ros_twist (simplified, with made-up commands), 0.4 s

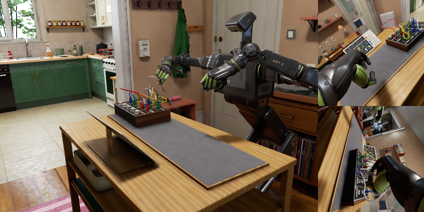R 434 -251 163, 66 8 -75, 25 91 32, 2, tips 17 34 106, 18 58 108, 7 45 63, -10 43 56, -22 42 51. L 447 208 203, 10 -26 -96, -93 33 -19, 12, tips 17 -27 107, 17 -66 108, 6 -43 74, -10 -40 66, -22 -39 59. Base. Camera 1173 1028 450, -48 -84 -27, -86 50 -3

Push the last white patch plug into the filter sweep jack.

right_twist: {linear: {x: 0.127, y: -0.100, z: -0.030}, angular: {x: -0.38, y: -0.41, z: 0.43}}
right_gripper: {position: 0.000}
right_thumb: {thumb_x: 0.000, thumb_y: 0.000, thumb_z: 0.000}
right_index: {index_x: 0.000, index_y: 0.000, index_z: 0.000}
right_middle: {middle_x: 0.000, middle_y: 0.000, middle_z: 0.000}
right_ring: {ring_x: 0.000, ring_y: 0.000, ring_z: 0.000}
right_little: {little_x: 0.000, little_y: 0.000, little_z: 0.000}
left_twist: {linear: {x: -0.001, y: -0.001, z: 0.001}, angular: {x: 0.00, y: 0.00, z: 0.00}}
left_gripper: {position: 0.013}
left_thumb: {thumb_x: 0.000, thumb_y: 0.000, thumb_z: 0.000}
left_index: {index_x: 0.000, index_y: 0.000, index_z: 0.000}
left_middle: {middle_x: 0.000, middle_y: 0.000, middle_z: 0.000}
left_ring: {ring_x: 0.000, ring_y: 0.000, ring_z: 0.000}
left_little: {little_x: 0.000, little_y: 0.000, little_z: 0.000}
cmd_vel: {linear: {x: 0.000, y: 0.000}, angular: {z: 0.000}}
